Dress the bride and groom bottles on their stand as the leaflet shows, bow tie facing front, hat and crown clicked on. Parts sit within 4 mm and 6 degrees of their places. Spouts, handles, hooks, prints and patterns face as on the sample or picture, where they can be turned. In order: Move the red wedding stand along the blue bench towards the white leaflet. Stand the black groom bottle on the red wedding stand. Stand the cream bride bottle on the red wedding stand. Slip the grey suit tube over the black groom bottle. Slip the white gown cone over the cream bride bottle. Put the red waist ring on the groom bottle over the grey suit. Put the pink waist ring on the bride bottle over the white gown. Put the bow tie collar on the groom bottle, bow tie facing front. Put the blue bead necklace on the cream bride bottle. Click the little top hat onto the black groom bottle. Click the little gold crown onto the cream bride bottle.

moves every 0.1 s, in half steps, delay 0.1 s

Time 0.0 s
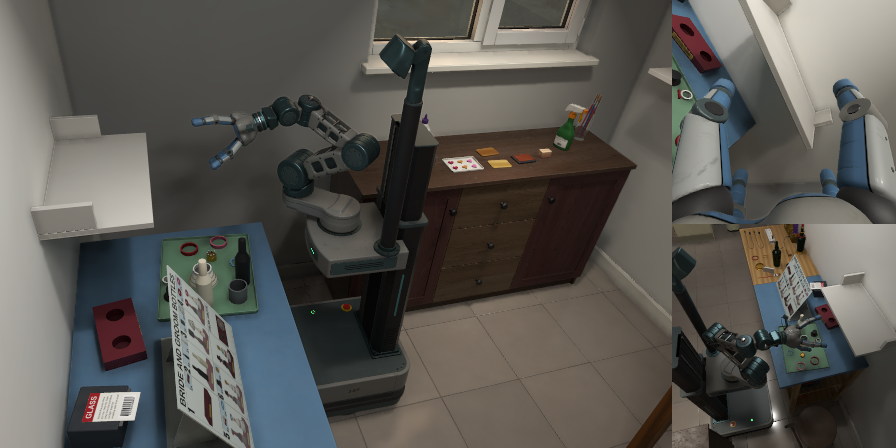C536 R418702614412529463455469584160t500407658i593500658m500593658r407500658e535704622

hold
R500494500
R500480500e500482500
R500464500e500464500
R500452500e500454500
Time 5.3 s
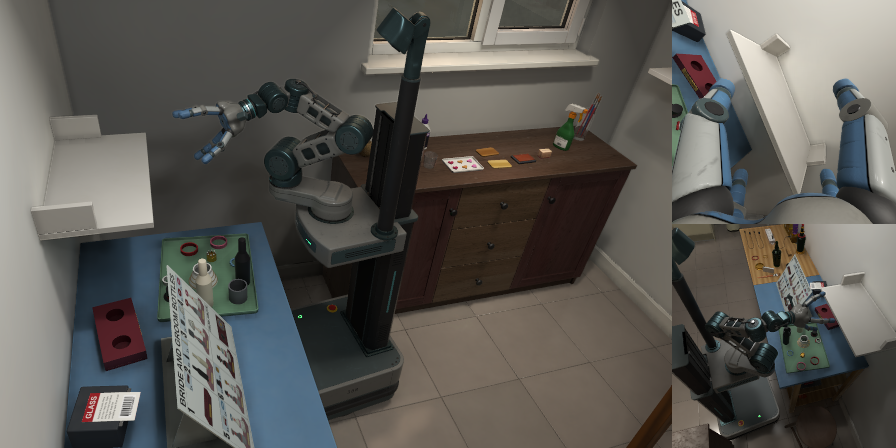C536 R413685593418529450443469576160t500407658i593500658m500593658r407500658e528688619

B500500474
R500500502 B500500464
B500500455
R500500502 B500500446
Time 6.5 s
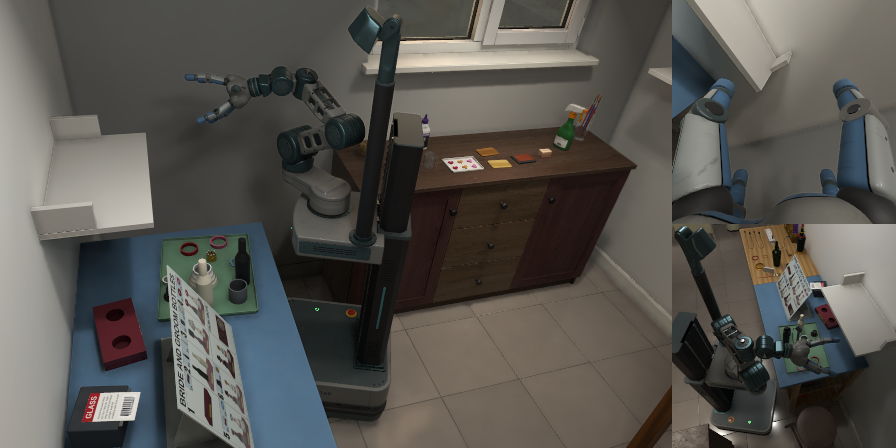C536 R408685657404529497488469594160t500407658i593500658m500593658r407500658e521687622

B500500427
B500500433
B500500440
B500500447
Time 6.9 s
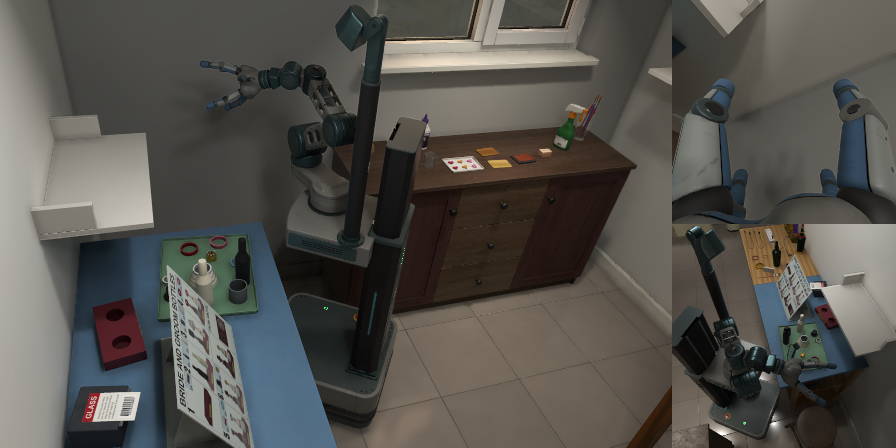C536 R416685683406529518508469595160t500407658i593500658m500593658r407500658e519687624

R499500498 B500500456
B500500466
B500500476
B500500486
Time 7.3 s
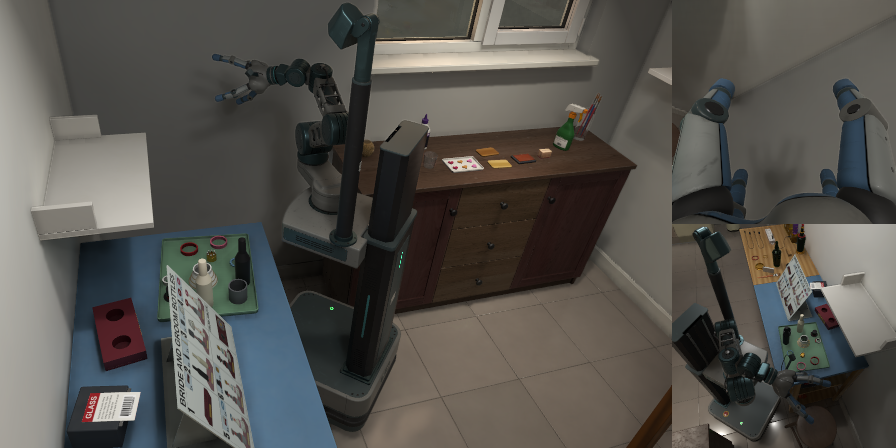C536 R423685697409529529520469593160t500407658i593500658m500593658r407500658e518688626

R499500498 B499500494
B497500493
B494500484
B491500473
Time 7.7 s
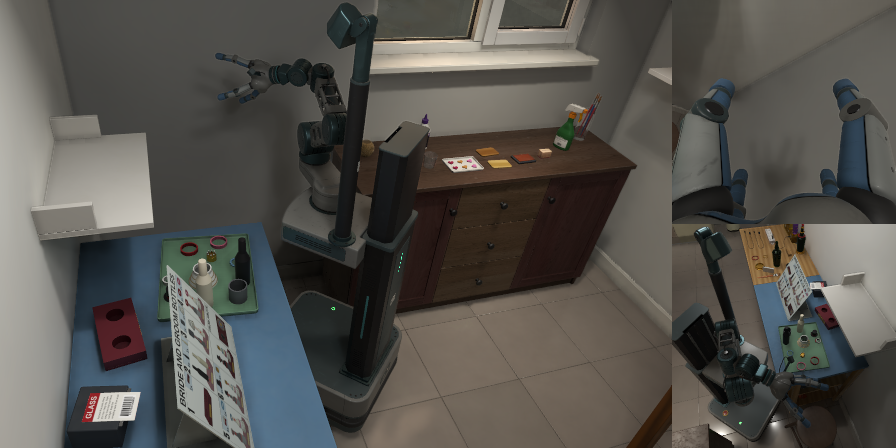C536 R425685699410529532523469592160t500407658i593500658m500593658r407500658e518688626

B488500463
R501498502 B485501455
B481501447
B479501440
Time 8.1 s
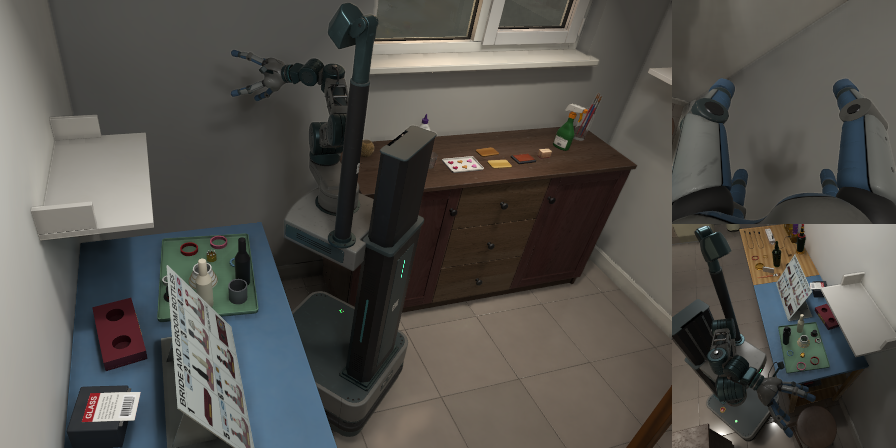C536 R439685709414529543534469589160t500407658i593500658m500593658r407500658e521688625

B477501434
B475502429
B474502425
R503500500 B473502422
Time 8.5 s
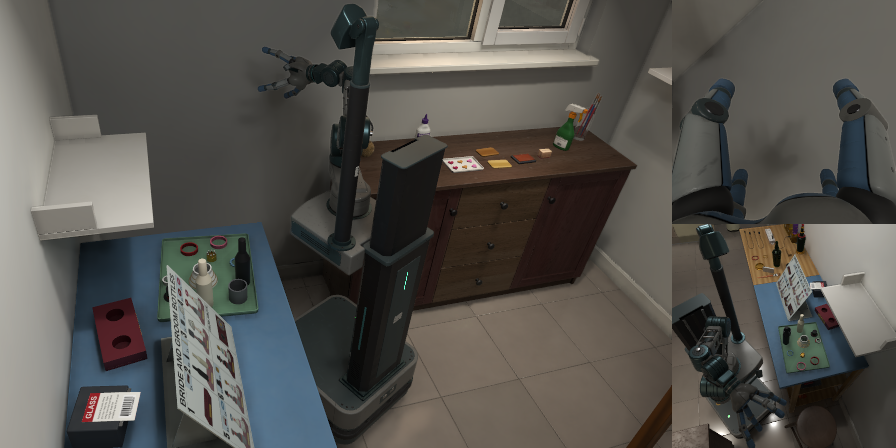C536 R466685720425529559551469580160t500407658i593500658m500593658r407500658e528687622

B472502421
B472502420
B472502421
B473502424
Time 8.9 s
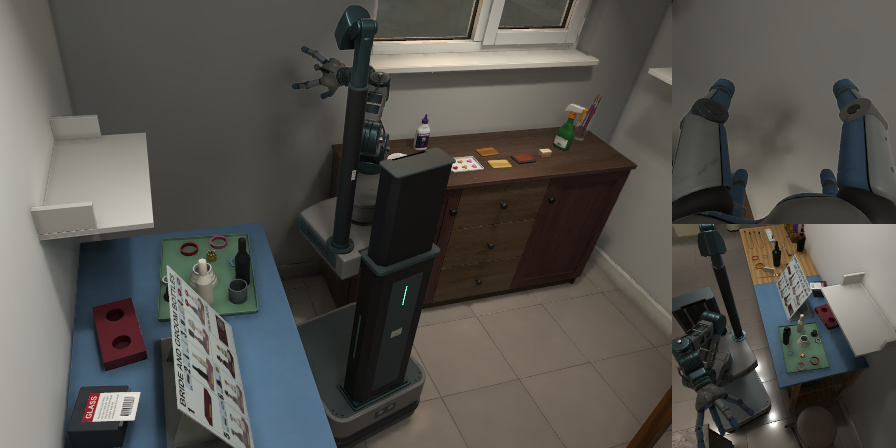C536 R499685727442529576569469565160t500407658i593500658m500593658r407500658e536687616

B474502427
B476502432
B478502437
B480501444
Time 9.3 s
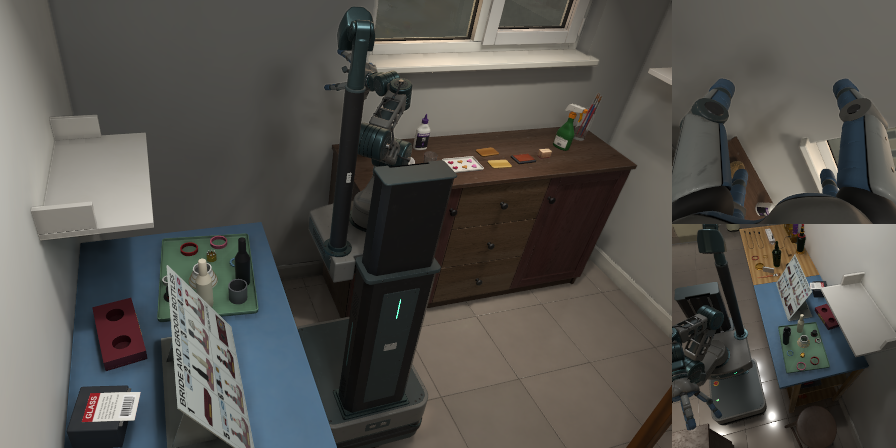C536 R530685726460529587582469548160t500407658i593500658m500593658r407500658e541687609

B482501452
R498500500 B485501459
B489501467
B492501477
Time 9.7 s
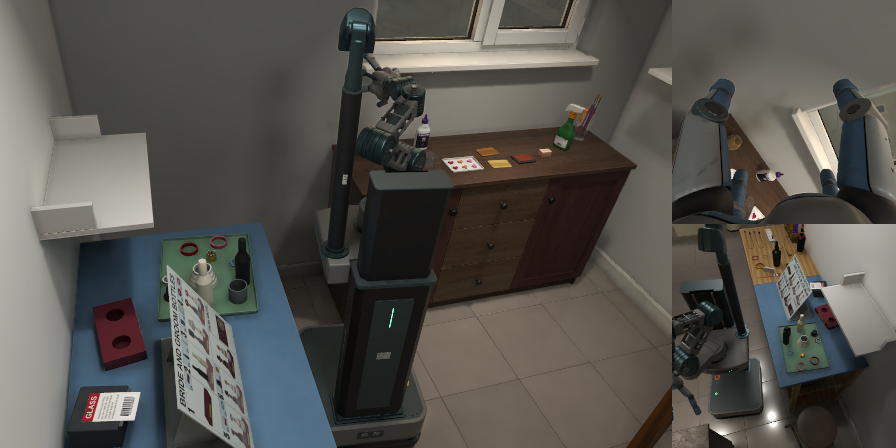C536 R549685721473529592588469536160t500407658i593500658m500593658r407500658e544687603

B495501486
R498500500 B497501495
B492501500
R498500500 B481501501
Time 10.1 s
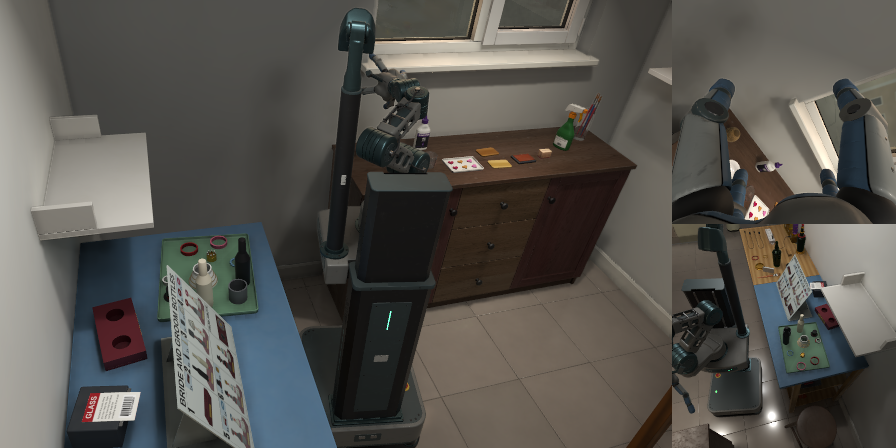C536 R553685719476529593589469533160t500407658i593500658m500593658r407500658e545688602

B469501501
B458500503
B449500505
B442500504
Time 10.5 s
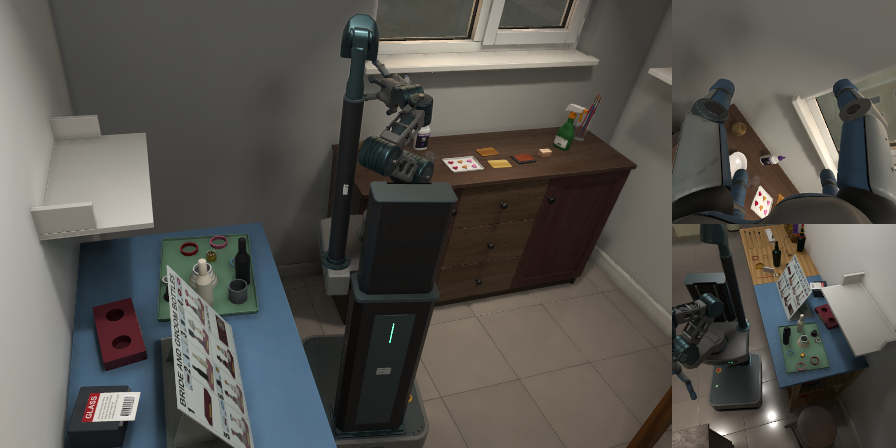C536 R555685704476529593589469533160t500407658i593500658m500593658r407500658e546688589

B438500503
B437500503
B438500502
B441500502
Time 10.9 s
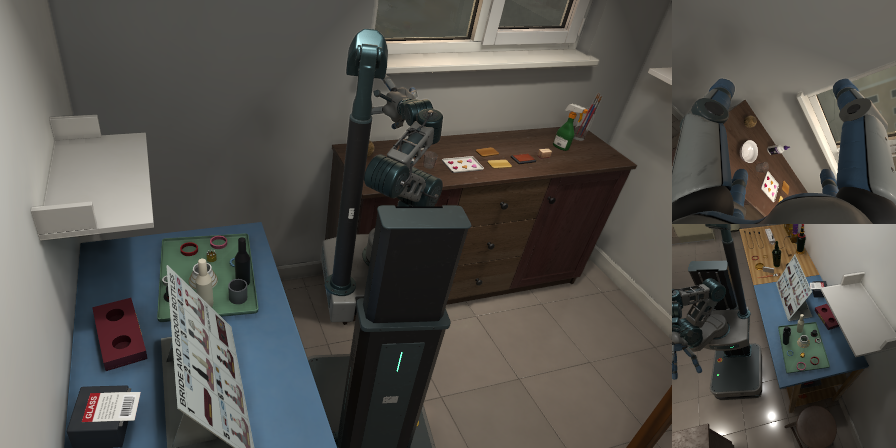C536 R559685677476529593589469533160t500407658i593500658m500593658r407500658e549688563

B446500502
B454500502
B464500502
B476500502
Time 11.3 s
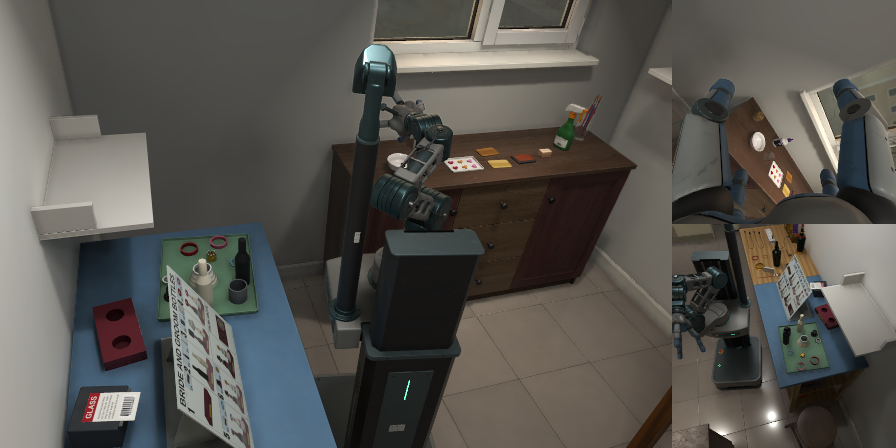C536 R561685654476529593589469533160t500407658i593500658m500593658r407500658e552688539

B488500502
B497500503
B501500505
B502500510
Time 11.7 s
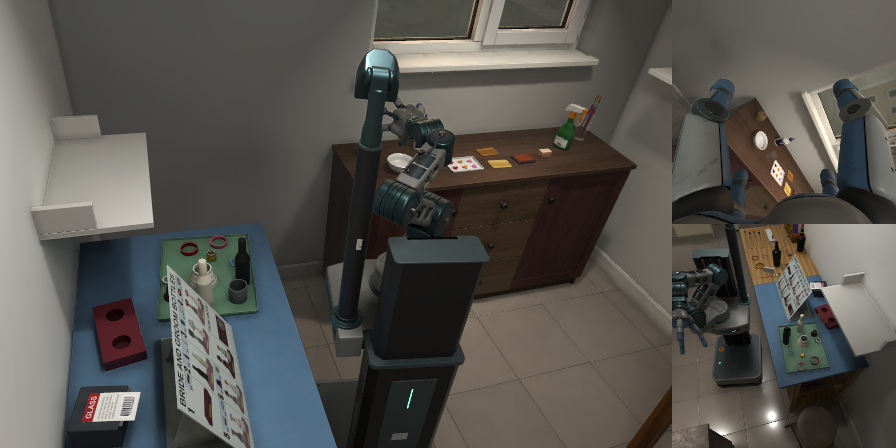C536 R560685650475529592589469534160t500407658i593500658m500593658r407500658e553688532

B501500517
B502500524
B503500530
R498500502 B503500536
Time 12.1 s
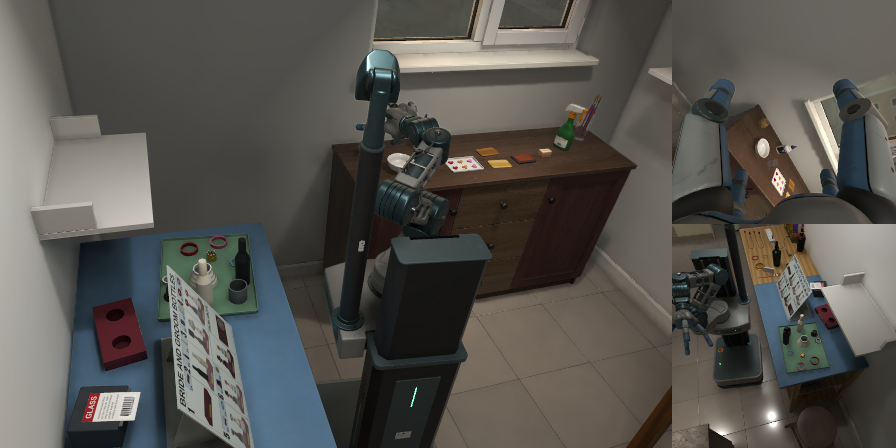C536 R553685650469529591587469539160t500407658i593500658m500593658r407500658e553688532

B503500542
B503500548
B504500552
B505500557
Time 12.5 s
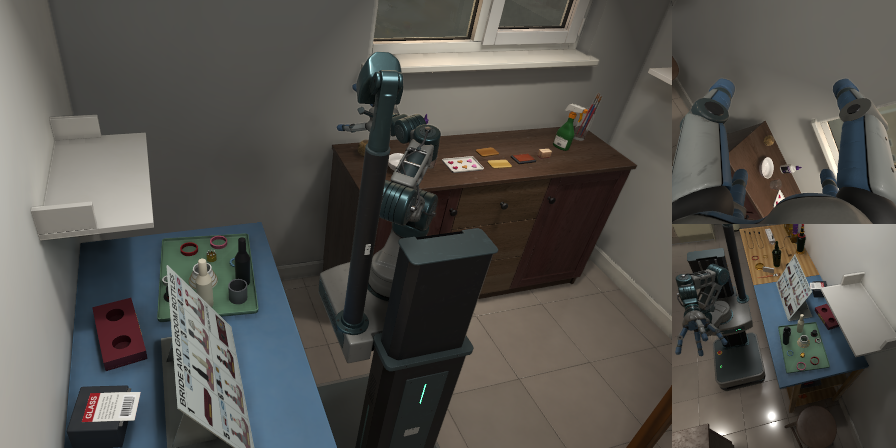C536 R536685649457529586580469551160t500407658i593500658m500593658r407500658e552688532

R498500500 B505500561
B505500566
B505500569
B505500573
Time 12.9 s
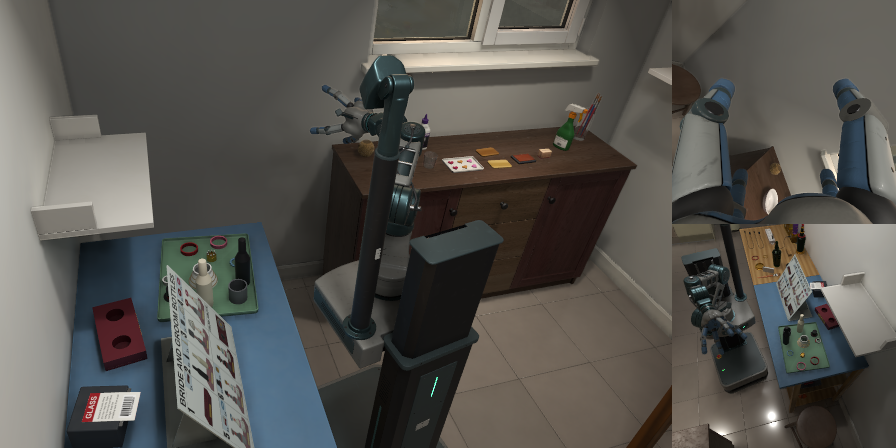C536 R512685642442529576569469565160t500407658i593500658m500593658r407500658e550688531

B506500576
B506500579
B506500580
B506500582
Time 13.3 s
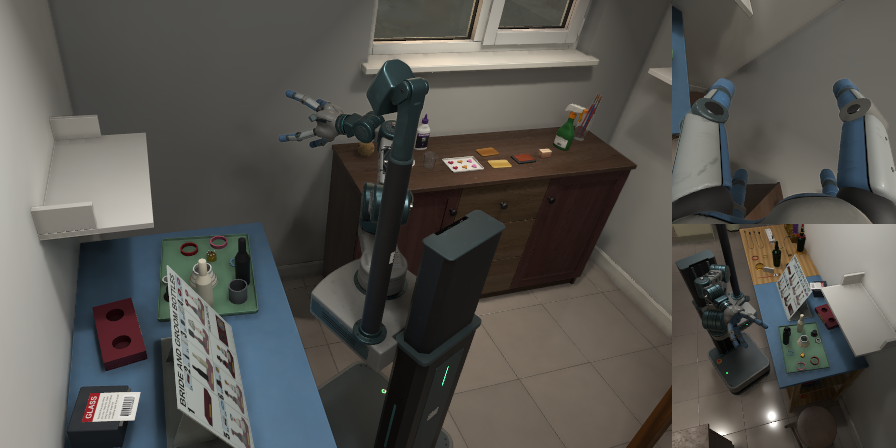C536 R486685629426529560552469579160t500407658i593500658m500593658r407500658e549688529

B506500584
B507500585
B507500585
B507500585
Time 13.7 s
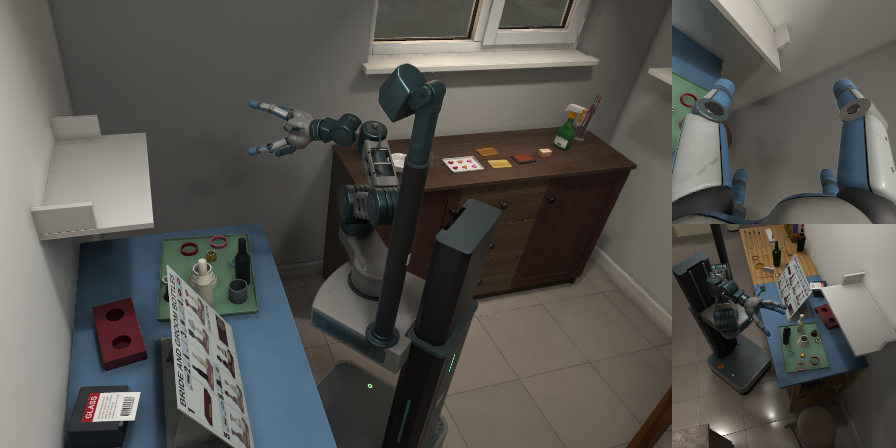C536 R461685608413529539530469590160t500407658i593500658m500593658r407500658e548688527

B506500584
B506500583
B506500581
B506500580
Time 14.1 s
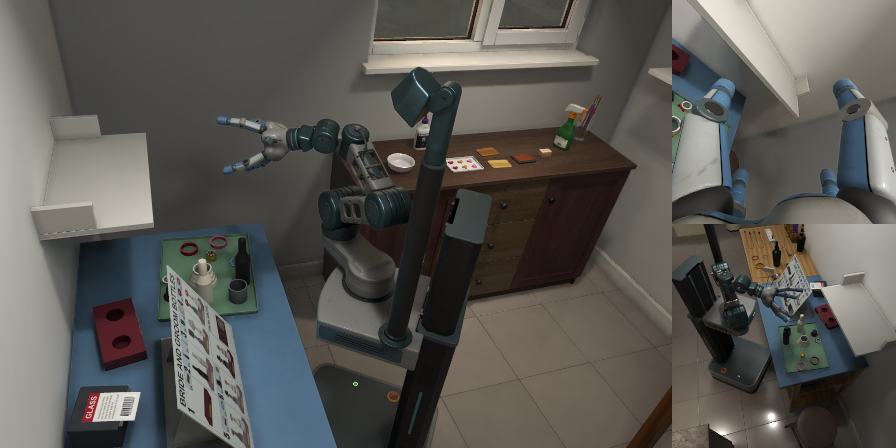C536 R444685581406529516507469595160t500407658i593500658m500593658r407500658e548688525

B506500577
B506500574
B506500570
B506500567
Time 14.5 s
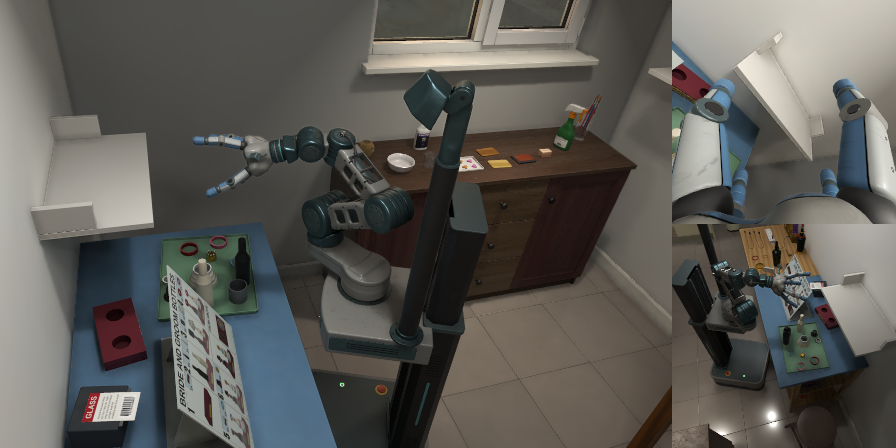C536 R434685554405529494485469594160t500407658i593500658m500593658r407500658e548688523

B505500563
B504500558
B504500553
B504500548
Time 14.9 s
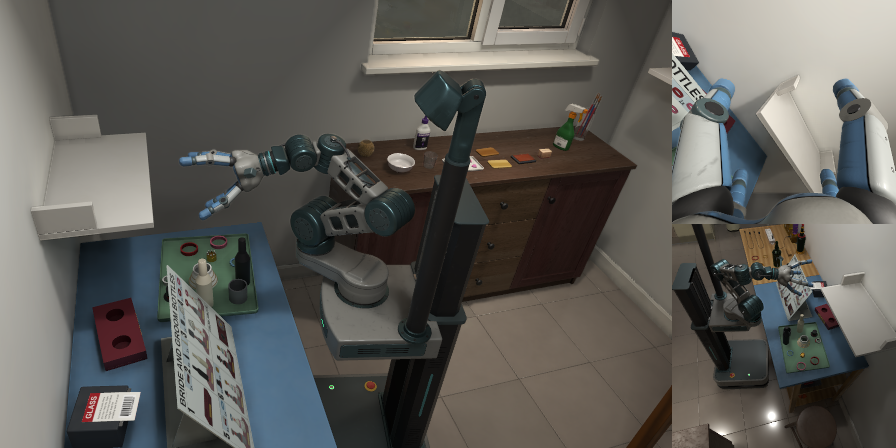C536 R430685530407529476467469589160t500407658i593500658m500593658r407500658e548688521

B504500542
B503500537
R500500502 B503500531
B502500525
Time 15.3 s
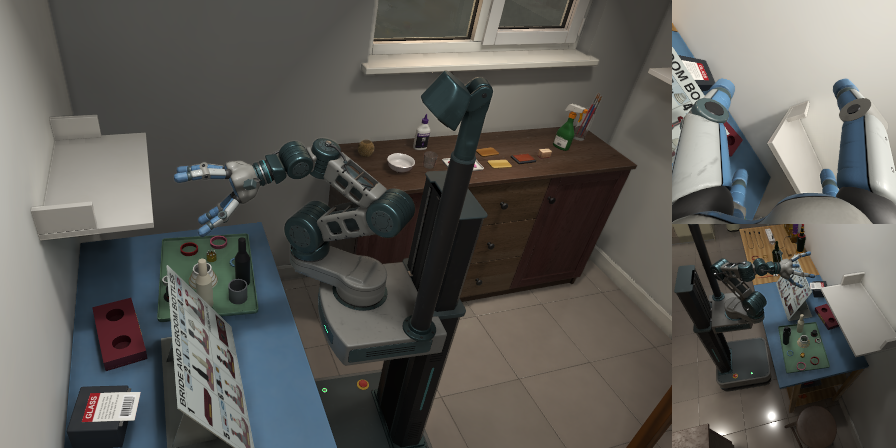C536 R431685514411529465456469584160t500407658i593500658m500593658r407500658e548688520

B502500519
B501500513
R500500502 B501500507
hold
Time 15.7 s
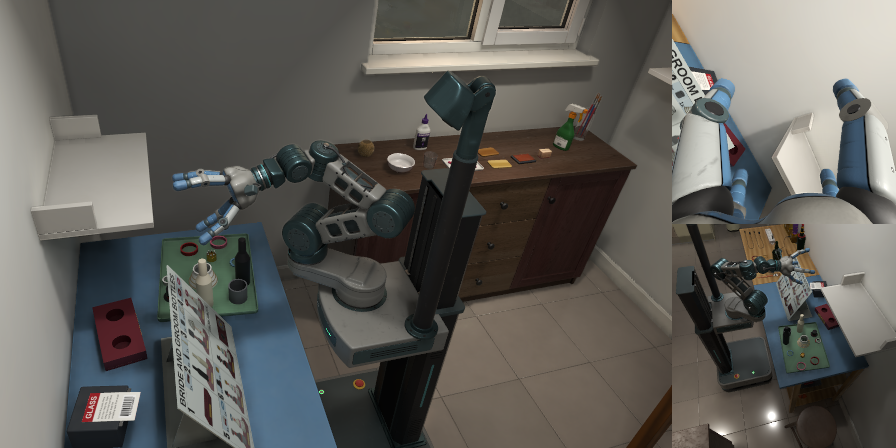C536 R431685508413529460452469582160t500407658i593500658m500593658r407500658e549688520

hold
hold
hold
R489508495504498497500t500505500i495500500m500495500r505500500 B500500500
R473516487511494493500
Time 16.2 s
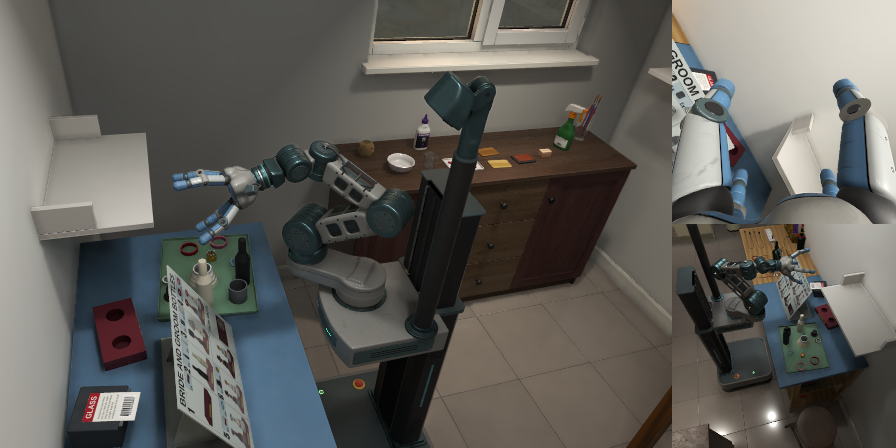C536 R431685508413529460452469582160t500407658i593500658m500593658r407500658e549688520

R455528474518490488500t500505500
R441536469522488483500t500504500i496500500m500496500r504500500
R434544462526484481500t500504500i496500500m500496500r504500500
R432546462528484481500t500503501i494500502m500494502r506500502
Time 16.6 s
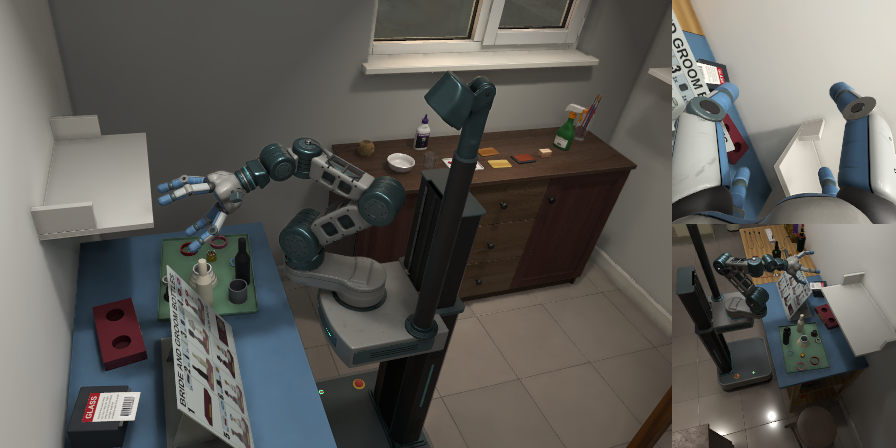C536 R423691503419541458444464575155t500413658i588500658m500588658r412500658e540677520

R430546461528484481500t500514503i477500504m500477504r523500504
R430546461529484479500t500504501i493500502m500493502r507500502
R430550463527484479500t500512501i482500502m500482502r518500502
R432550464526484481500t500493497i511500496m500511496r489500496
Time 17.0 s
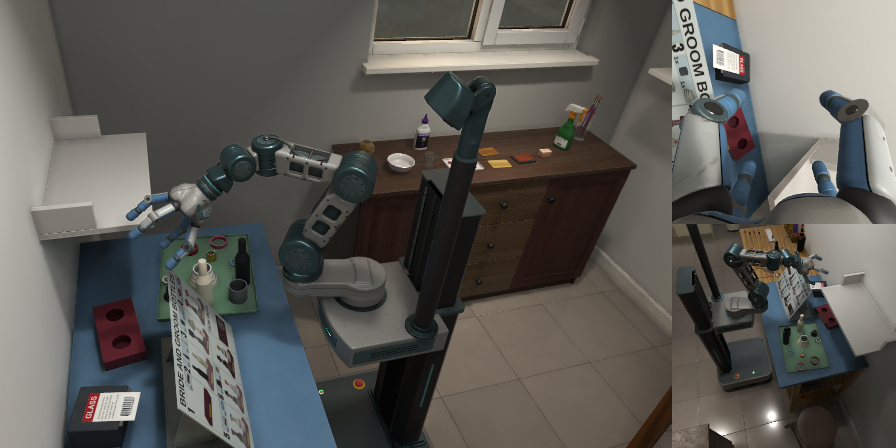C536 R408701495432561460430460558130t500423660i572500661m500572661r428500661e522663521

R434552464526482481500
R438554466526482481500t500491498
R441558471526482481500
R447562475526480483500
